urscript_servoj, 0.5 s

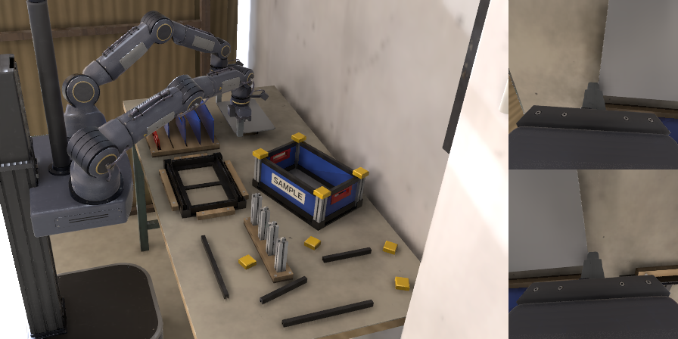R joints -29 87 9 24 -27 82 38, 602 133 37, 0 -1 -100, 0 -100 1, 0. L joints 6 56 -29 56 4 64 -23, 600 411 38, 0 2 -100, 0 -100 -2, 0. Torso joints 504. Base. Camera 6 -1636 1086, 29 79 -54, 95 -32 4
servoj([-0.5084, 1.5118, 0.1653, 0.4218, -0.4795, 1.4265, 0.6586]) # right
rq_move(255) # right
servoj([0.1062, 0.9815, -0.5011, 0.9714, 0.0768, 1.1089, -0.4016]) # left
rq_move(255) # left
set_torso([0.504])
set_base([0.000, 0.000, 0.0000])

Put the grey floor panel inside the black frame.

servoj([-0.4726, 1.1925, 0.2081, 0.8094, -0.4803, 1.3969, 0.7260]) # right
rq_move(254) # right
servoj([-0.0646, 0.7830, -0.5274, 1.1623, 0.0325, 1.1785, -0.3228]) # left
rq_move(254) # left
set_torso([0.503])
